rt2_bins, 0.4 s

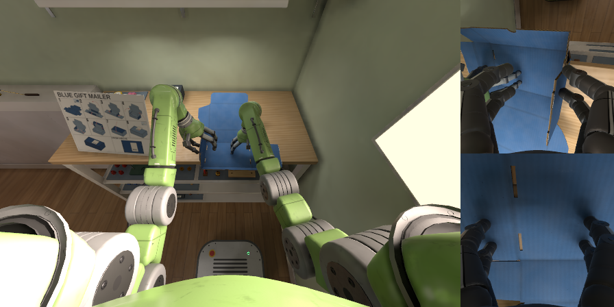R 587 -79 876, 0 0 -100, 0 100 0, 124, tips 18 -70 147, 18 70 147, -18 70 147, -18 -70 147. L 506 107 1009, 0 -34 -94, 2 94 -34, 64, tips 18 40 147, 18 -40 147, -18 -40 147, -18 40 146. Base. Head 0 55. Camera 104 1 1533, 57 0 -82, 0 -100 0

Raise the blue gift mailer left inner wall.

0 128 128 128 128 128 128 10 128 128 128 128 128 128 128 127 127 128 128 128 128 137 155 127 90 129 125 128 128 128 128 128 128 128 128 128 128 128 128 128 128 128 128 128
